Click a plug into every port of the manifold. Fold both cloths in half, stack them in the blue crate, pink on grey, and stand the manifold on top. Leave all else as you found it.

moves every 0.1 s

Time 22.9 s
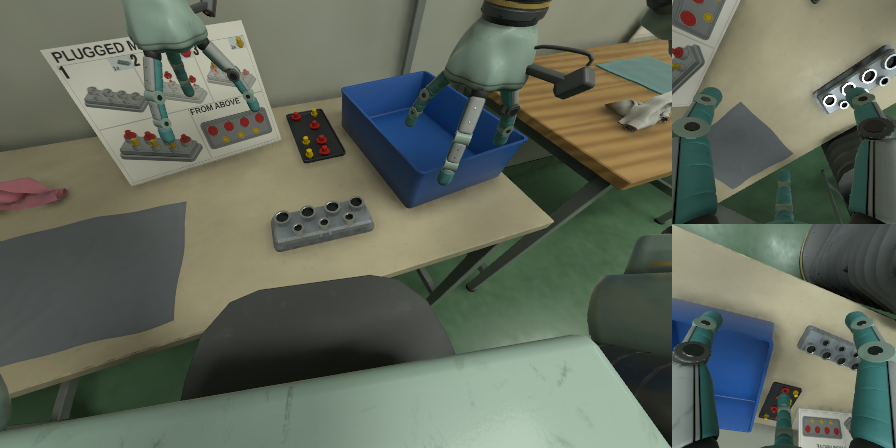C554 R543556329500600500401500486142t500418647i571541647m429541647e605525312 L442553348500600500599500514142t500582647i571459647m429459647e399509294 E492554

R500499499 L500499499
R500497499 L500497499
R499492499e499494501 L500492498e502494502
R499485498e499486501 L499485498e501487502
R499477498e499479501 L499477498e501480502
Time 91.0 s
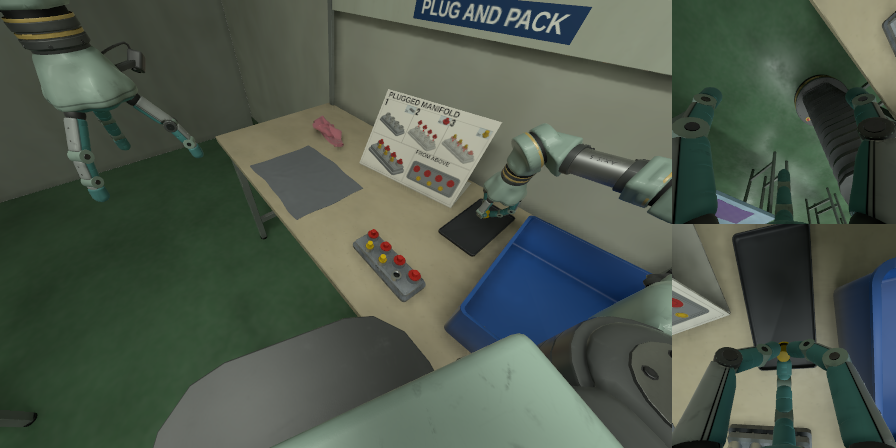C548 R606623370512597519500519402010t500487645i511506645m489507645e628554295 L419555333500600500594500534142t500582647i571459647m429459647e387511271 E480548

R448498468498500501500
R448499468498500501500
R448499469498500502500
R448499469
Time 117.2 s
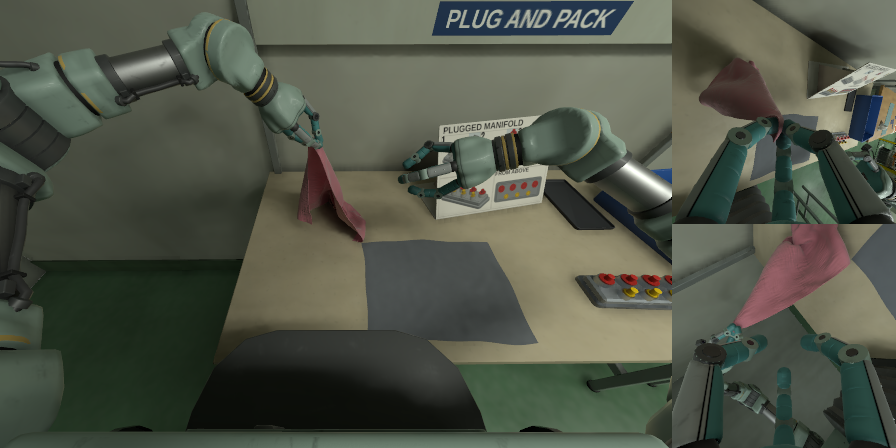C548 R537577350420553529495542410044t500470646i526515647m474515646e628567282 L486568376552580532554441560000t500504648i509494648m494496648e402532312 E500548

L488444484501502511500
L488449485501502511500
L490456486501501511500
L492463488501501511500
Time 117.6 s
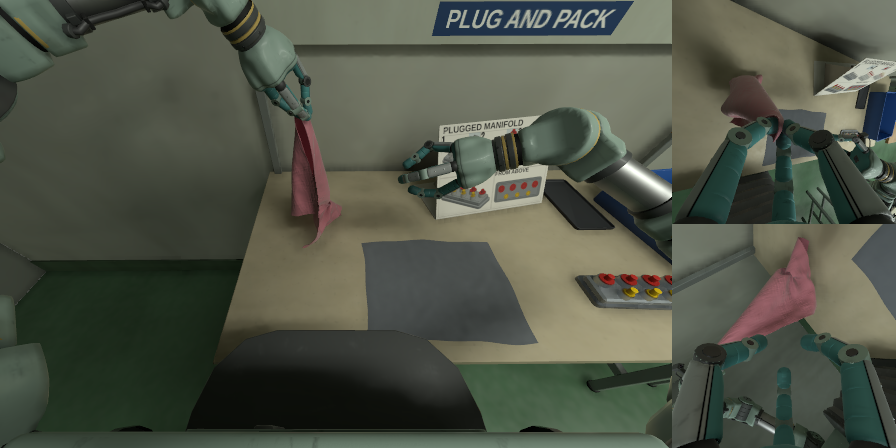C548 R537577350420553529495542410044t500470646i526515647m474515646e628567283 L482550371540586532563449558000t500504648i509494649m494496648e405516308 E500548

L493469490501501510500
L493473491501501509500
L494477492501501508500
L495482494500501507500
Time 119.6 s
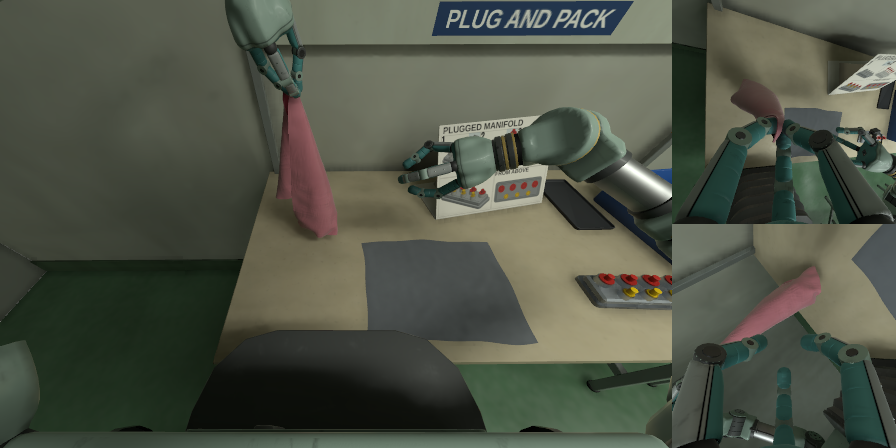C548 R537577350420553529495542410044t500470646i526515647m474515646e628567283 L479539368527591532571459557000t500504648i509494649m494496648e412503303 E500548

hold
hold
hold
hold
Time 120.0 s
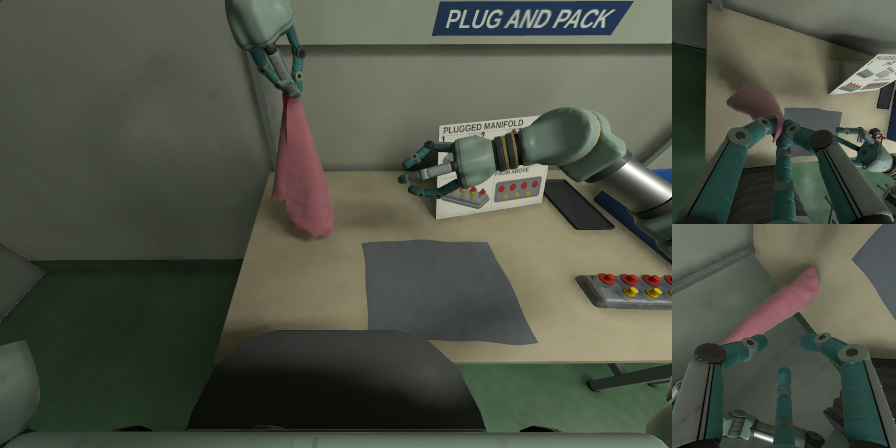C548 R537577350420553529495542410044t500470646i526515647m474515646e628567283 L479539368527591532571459557000t500504648i509494649m494496648e412503303 E500548

hold
hold
hold
hold
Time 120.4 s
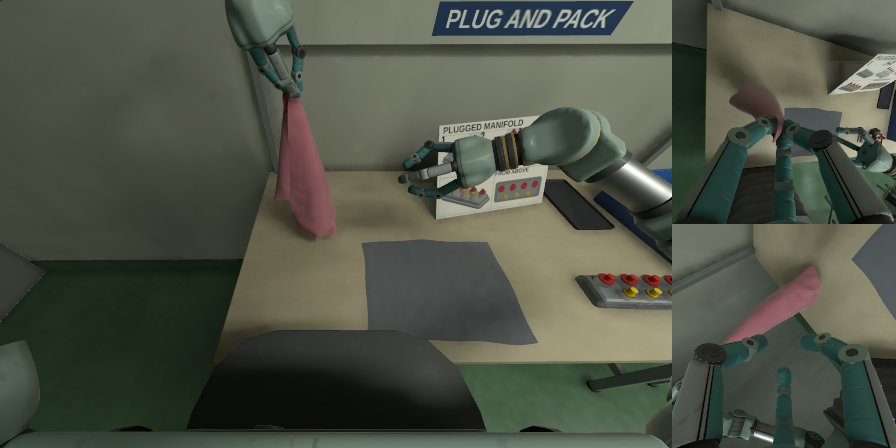C548 R537577350420553529495542410044t500470646i526515647m474515646e628567283 L479539368527591532571459557000t500504648i509494649m494496648e412503303 E500548

hold
hold
hold
hold
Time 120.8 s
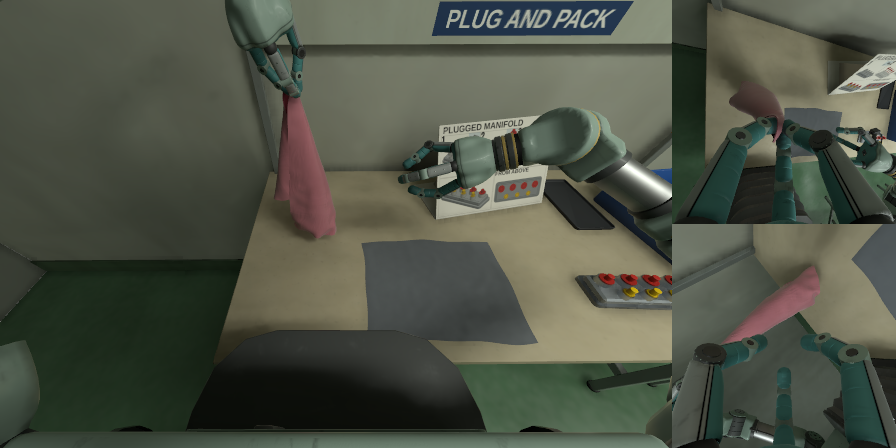C548 R537577350420553529495542410044t500470646i526515647m474515646e628567283 L479539368527591532571459557000t500504648i509494649m494496648e412503303 E500548

hold
hold
hold
hold
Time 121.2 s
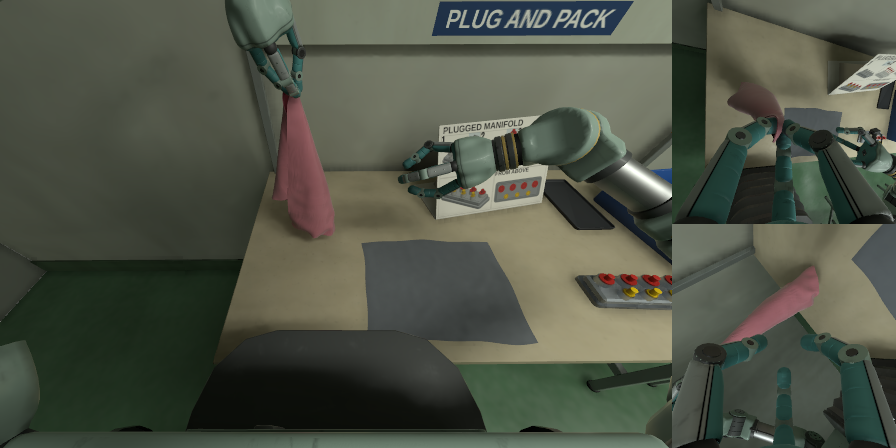C548 R537577350420553529495542410044t500470646i526515647m474515646e628567283 L479539368527591532571459557000t500504648i509494649m494496648e412503303 E500548

hold
hold
hold
hold
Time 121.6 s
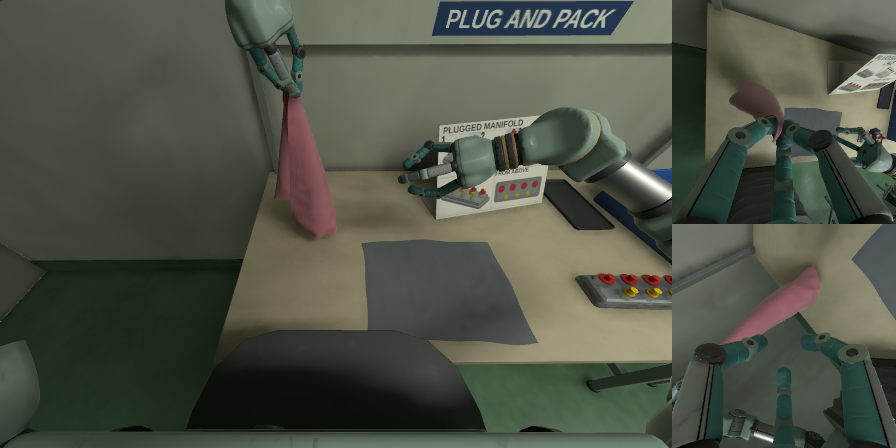C548 R537577350420553529495542410044t500470646i526515647m474515646e628567283 L479539368527591532571459557000t500504648i509494649m494496648e412503303 E500548

hold
hold
hold
hold
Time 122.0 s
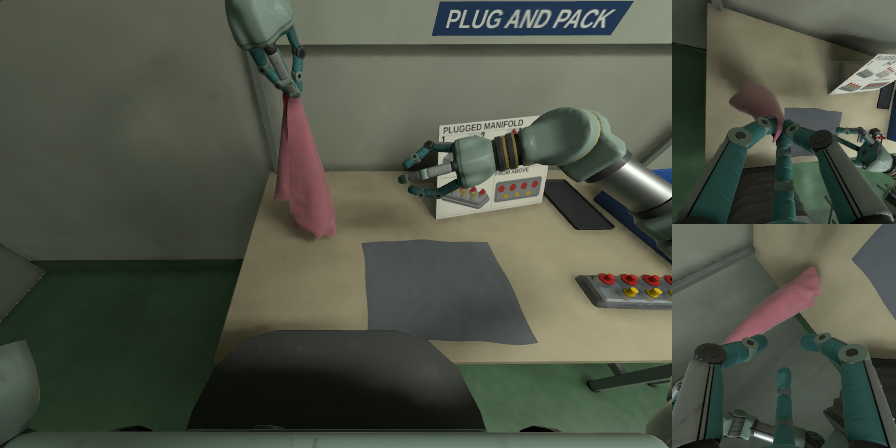C548 R537577350420553529495542410044t500470646i526515647m474515646e628567283 L479539368527591532571459557000t500504648i509494649m494496648e412503303 E500548

hold
hold
hold
hold
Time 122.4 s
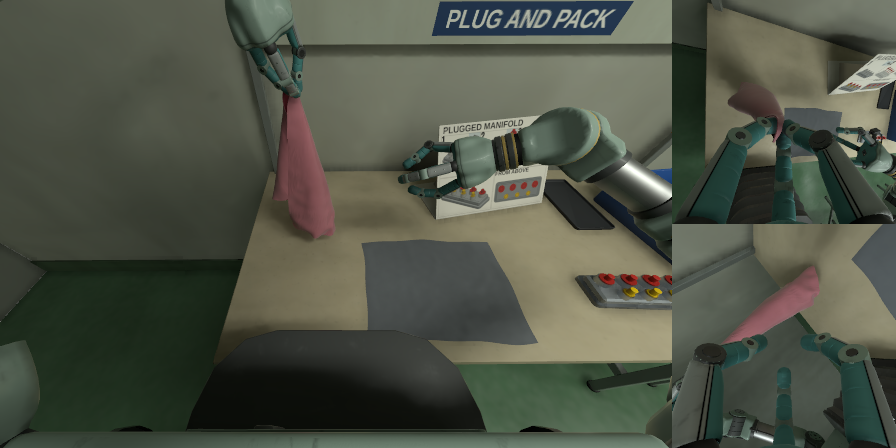C548 R537577350420553529495542410044t500470646i526515647m474515646e628567283 L479539368527591532571459557000t500504648i509494649m494496648e412503303 E500548

hold
hold
hold
hold
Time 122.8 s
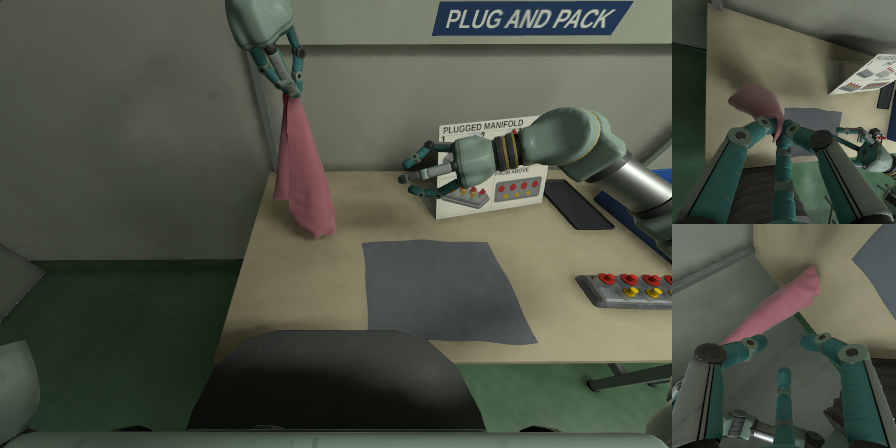C548 R537577350420553529495542410044t500470646i526515647m474515646e628567283 L479539368527591532571459557000t500504648i509494649m494496648e412503303 E500548

hold
hold
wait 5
L498499498498493497500
L498498498496485494500
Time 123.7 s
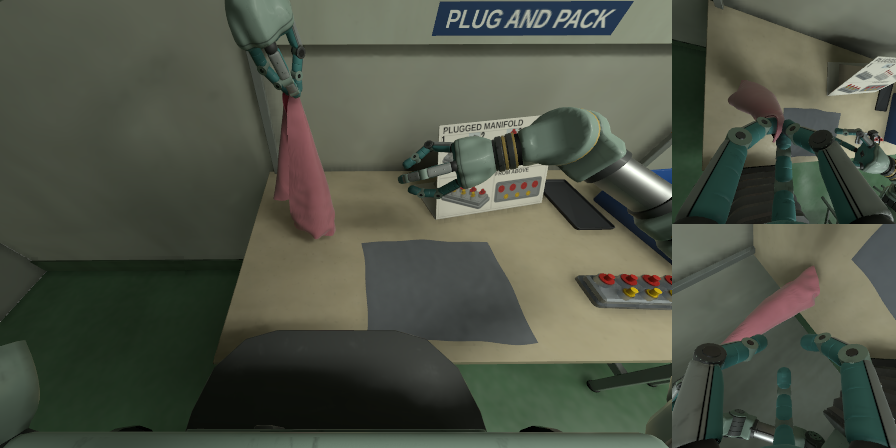C548 R537577350420553529495542410044t500470646i526515647m474515646e628567283 L479539368527591532569459559000t500504648i509494649m494496648e412503303 E500548

L499498499493476491500
L499498499492472489500
L499498499490469488500
L498497498490468488500e502499500
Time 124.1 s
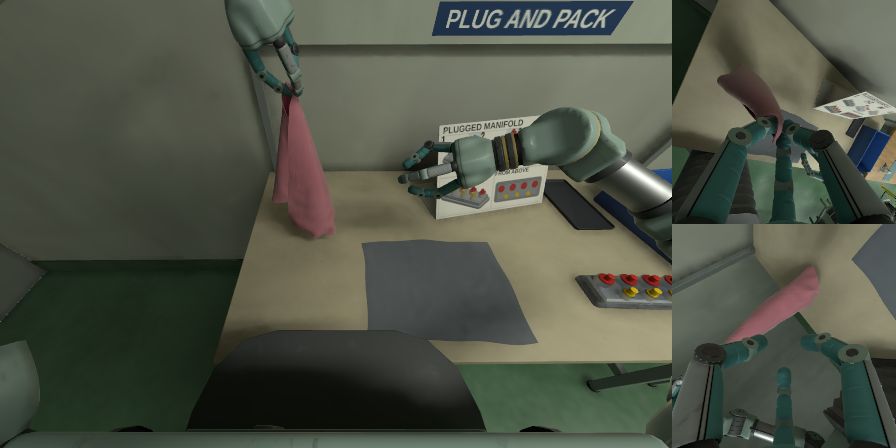C548 R537577350420553529495542410044t500470646i526515647m474515646e628567283 L479539368528591532534459585000t500504648i509494648m494496648e411504303 E500548

L499497498490468488500
L499497498491468489500
L499498498490468489500
L499497499490467488500
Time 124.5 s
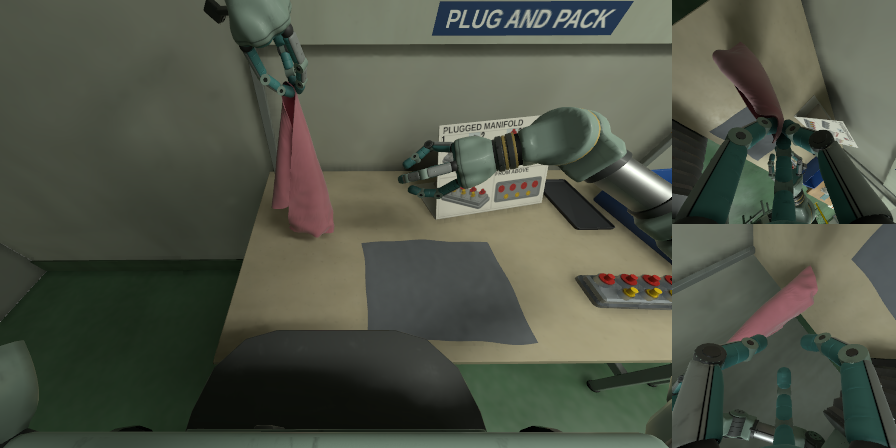C548 R537577350420553529495542410044t500470646i526515647m474515646e628567283 L479538368528591532491469595000t500504648i509494648m493496648e412503303 E500548

L499497499490467488500
L499497499491468488500
L499498498490468489500
L498498498490468488500
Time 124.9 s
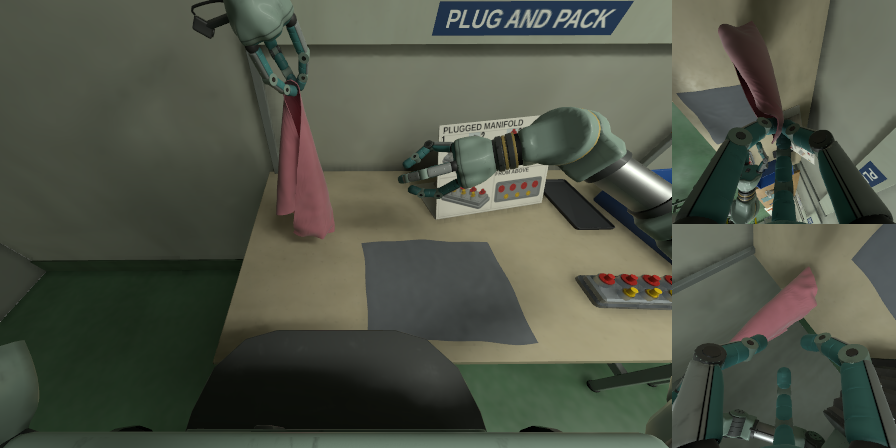C548 R537577350420553529495542410044t500470646i526515647m474515646e628567283 L479538368528591532448486584000t500504648i508494648m493496648e412503303 E500548

L498498498490467488500
L498497499490467488500
L499497498490468489500
L499497498490468489500
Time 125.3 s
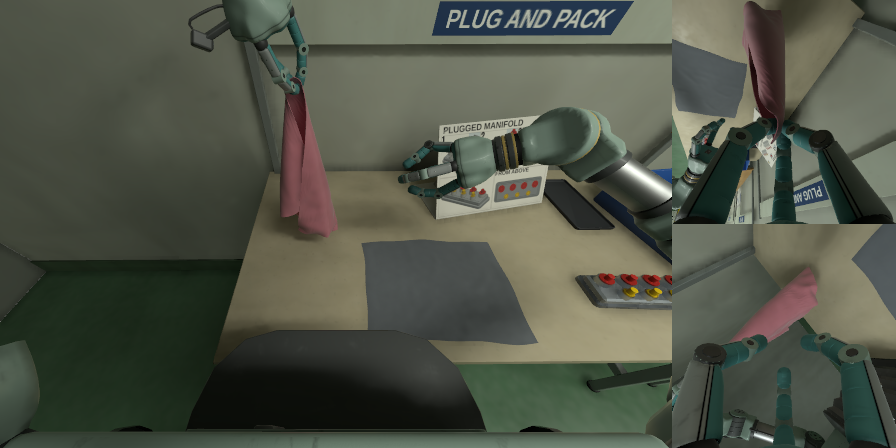C548 R537577350420553529495542410044t500470646i526515647m474515646e628567283 L479537368528591532417505556000t500503648i508494648m493496648e412503303 E500548

L499498498491468489500
L499498499491469489500
L499498499492474490500
L499498499494480492500
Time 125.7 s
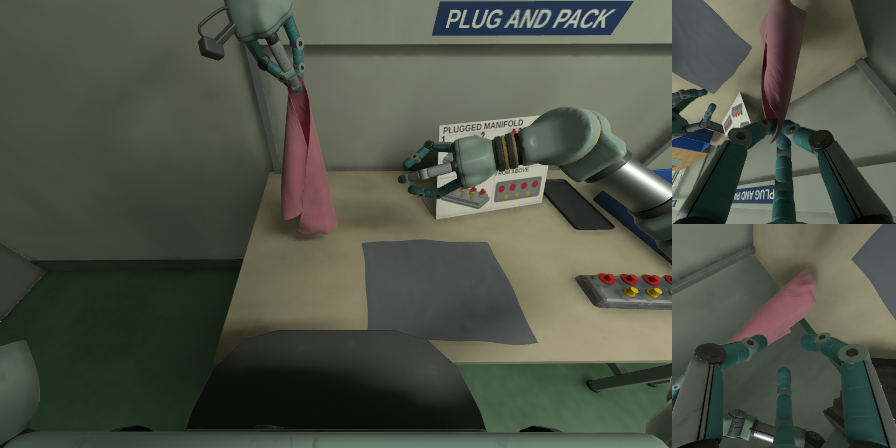C548 R537577350420553529495542410044t500470646i526515647m474515646e628567283 L479537368528591532405522521000t500503648i508493648m493496648e412503303 E500548

L499498498497489495500
hold
hold
L499499499500500500500
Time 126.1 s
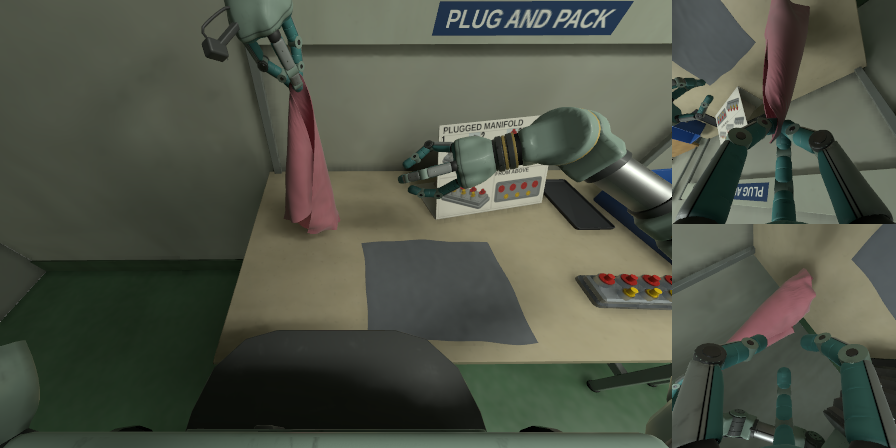C548 R537577350420553529495542410044t500470646i526515647m474515646e628567283 L479537367528590533404525514000t500503648i508493648m493496648e412503303 E500548

hold
hold
hold
hold
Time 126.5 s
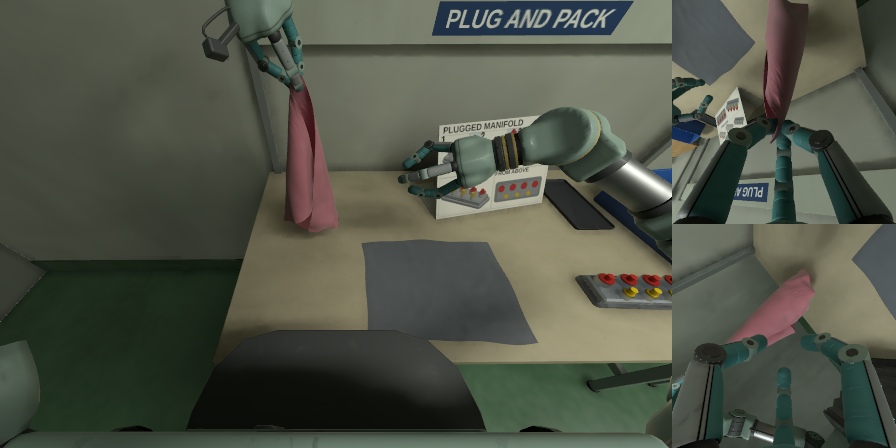C548 R537577350420553529495542410044t500470646i526515647m474515646e628567283 L479537368528590533404525514000t500503648i508493648m493496648e412503303 E500548

hold
hold
hold
hold
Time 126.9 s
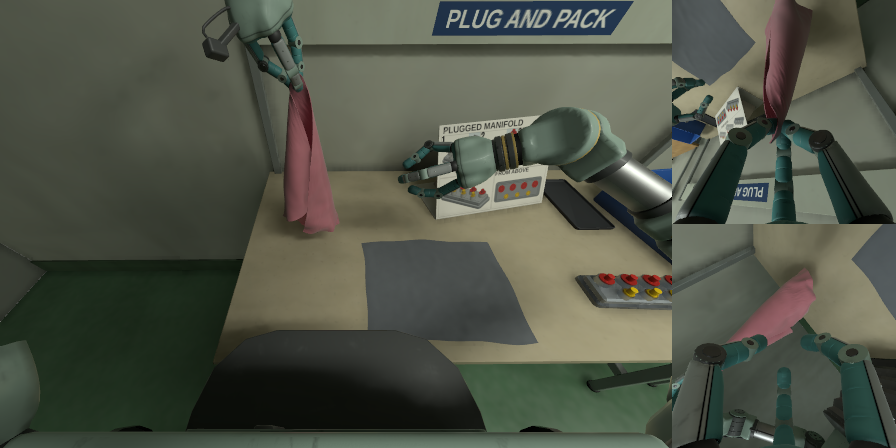C548 R537577350420553529495542410044t500470646i526515647m474515646e628567283 L479537368528590533404525514000t500503648i508493648m493496648e412503303 E500548

hold
hold
hold
hold
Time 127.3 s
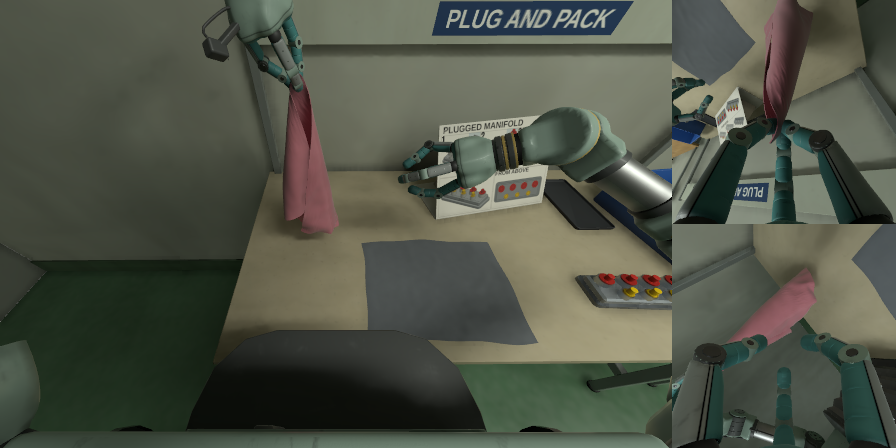C548 R537577350420553529495542410044t500470646i526515647m474515646e628567283 L479537368528590533404525514000t500503648i508493648m493496648e412503303 E500548

hold
hold
hold
hold
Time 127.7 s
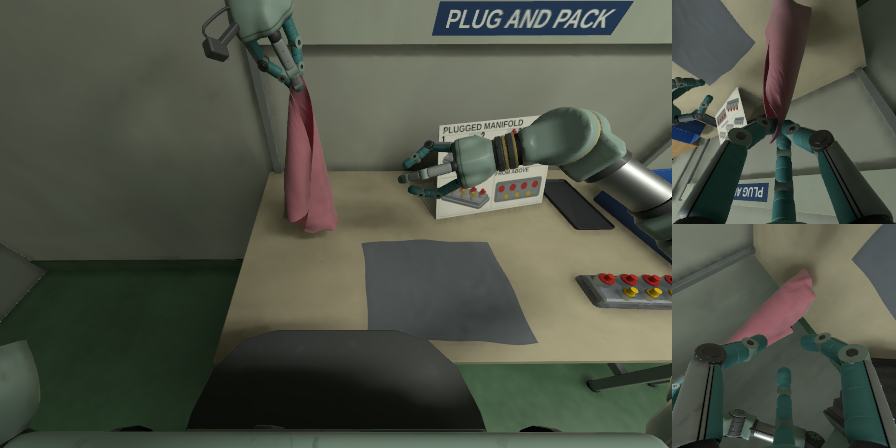C548 R537577350420553529495542410044t500470646i526515647m474515646e628567283 L479537368528590533404525514000t500503648i508493648m493496648e412503303 E500548

hold
hold
hold
hold
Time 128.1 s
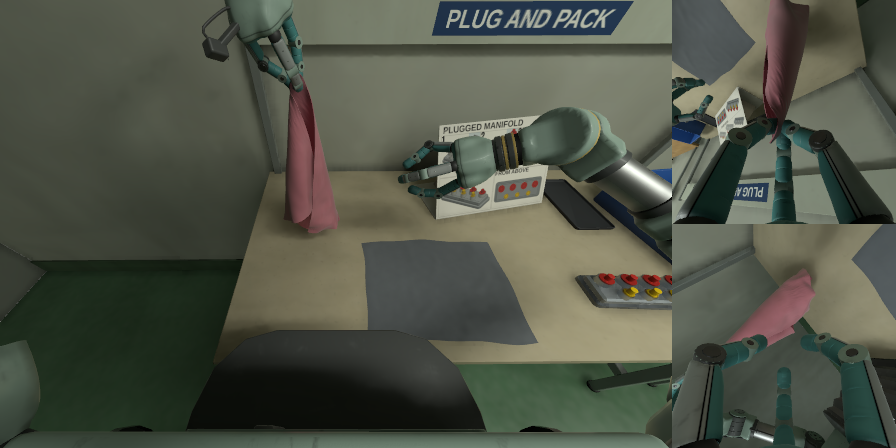C548 R537577350420553529495542410044t500470646i526515647m474515646e628567283 L479537368528590533404525514000t500503648i508493648m493496648e412503303 E500548

hold
hold
hold
hold
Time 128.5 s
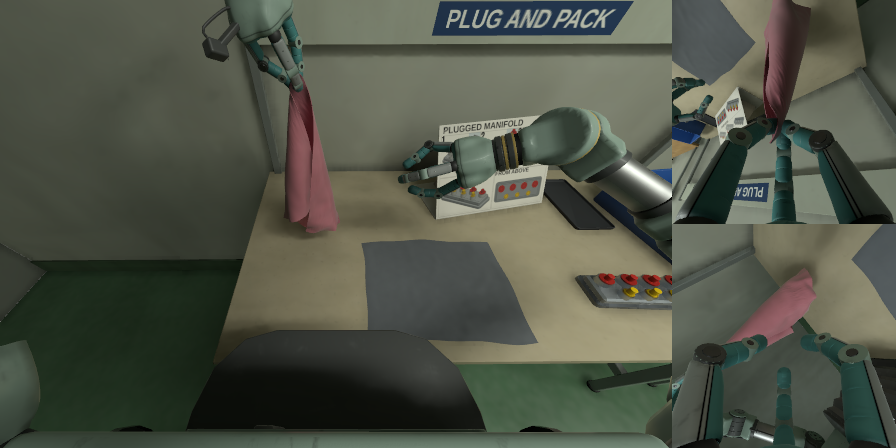C548 R537577350420553529495542410044t500470646i526515647m474515646e628567283 L479537368528590533404525514000t500503648i508493648m493496648e412503303 E500548

hold
hold
hold
hold
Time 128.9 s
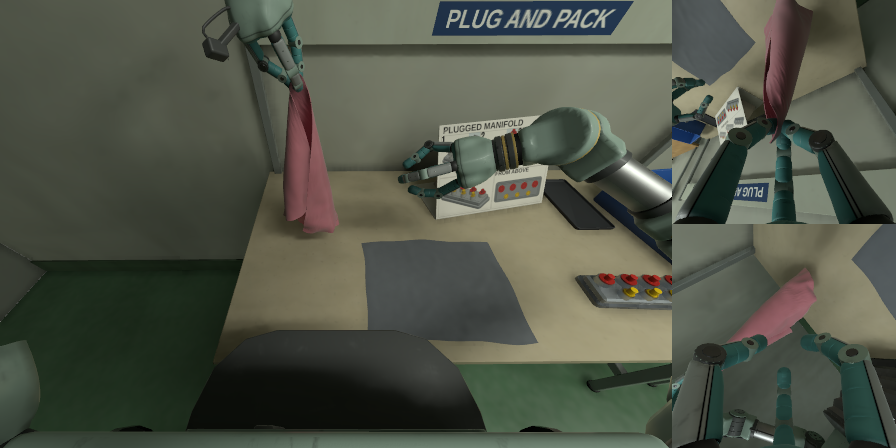C548 R537577350420553529495542410044t500470646i526515647m474515646e628567283 L479537368528590533404525514000t500503648i508493648m493496648e412503303 E500548

hold
hold
hold
hold
hold
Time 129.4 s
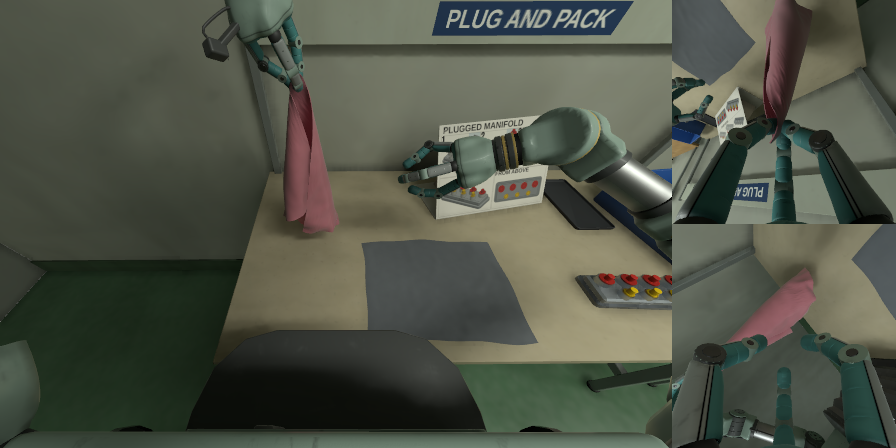C548 R537577350420553529495542410044t500470646i526515647m474515646e628567283 L479537368528590533404525514000t500503648i508493648m493496648e412503303 E500548

hold
hold
hold
hold
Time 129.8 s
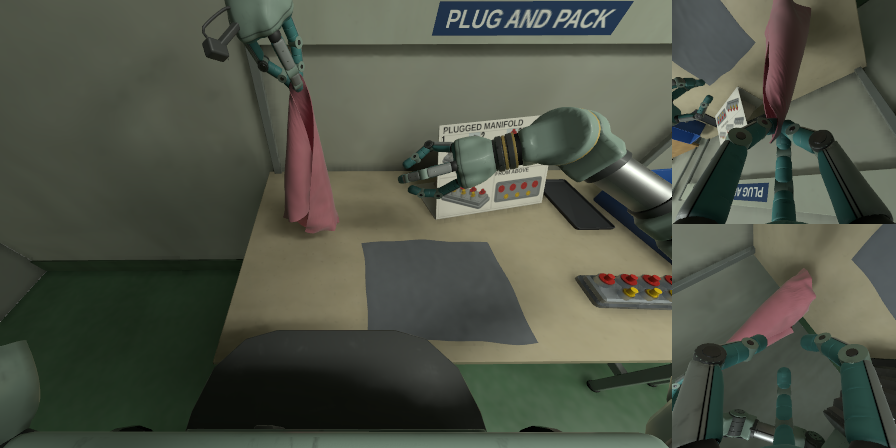C548 R537577350420553529495542410044t500470646i526515647m474515646e628567283 L479537368528590533404525514000t500503648i508493648m493496648e412503303 E500548

hold
hold
hold
hold
R493506501502499499500 L497498499498495500500
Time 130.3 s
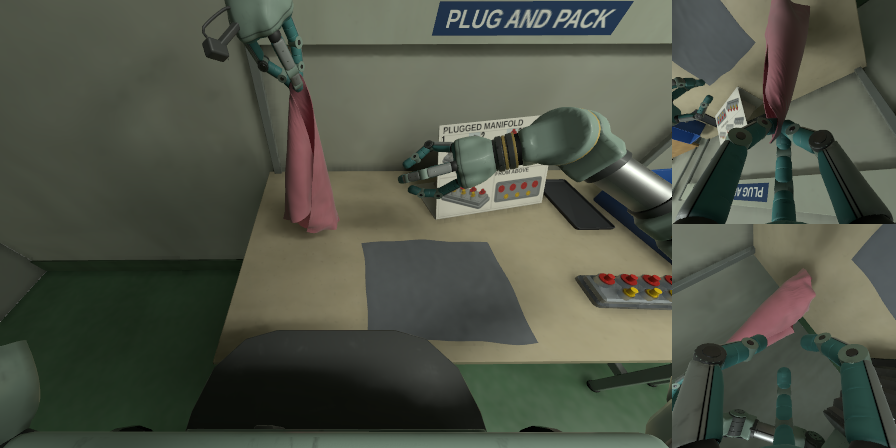C548 R537577350420553529495543410044t500470646i526515647m474515646e628567283 L479537368528590532404525513000t500503648i508493648m493496648e412503303 E500548

R487513503504499498500 L496499501497490499500
R483519504505499497500 L495499503495484498500
R483520505505499497500 L494499504494481497500
R483520505506499497500 L493498505494480497500
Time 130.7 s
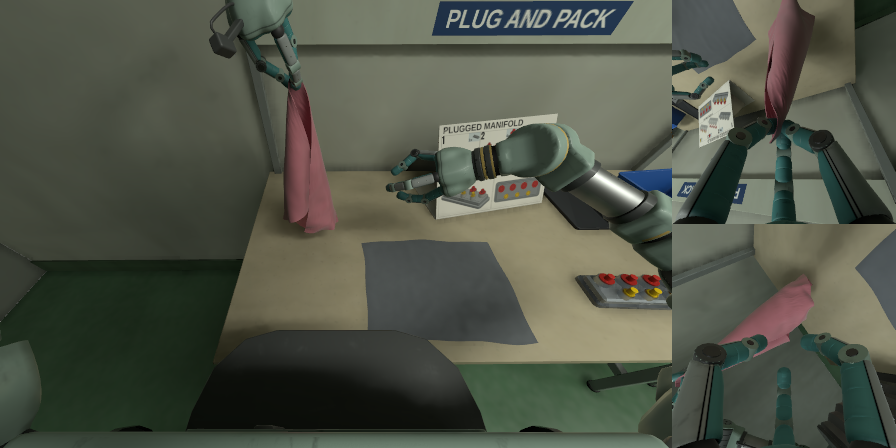C548 R531584353422554531498548412044t500470646i526515647m474515646e626570285 L477537369524592532404527492000t500503648i508493648m493496648e414502303 E500548

R483520504506499497500 L493499504494480498500
R483519504506499497500 L493499504494480498500
R484519504506499497500 L494499504494479498500
R484519505506499497500 L494498505494479497500
